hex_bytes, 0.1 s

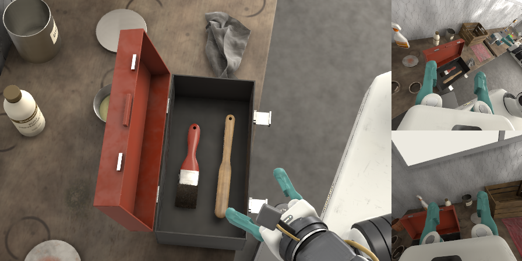R 120 891 743, -99 7 13, 13 -4 99, 72. L 93 808 231, -49 50 71, 77 -13 62, 72. Camera 1445, 1 93 38, 100 -1 0

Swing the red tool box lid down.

82B7F97F980080080000082C8037E9800800800000
